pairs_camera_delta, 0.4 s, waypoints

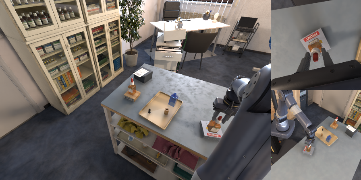R 430 152 657, -1 76 65, -93 -25 28, 35. Base. Camera 666, 0 -75 -66

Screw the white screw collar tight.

position x=+0 y=-2 z=-2 rotation rx=+0.5 ry=-24.0 rz=-20.8 | base forward=+0 left=+0 turn_left=+0.0
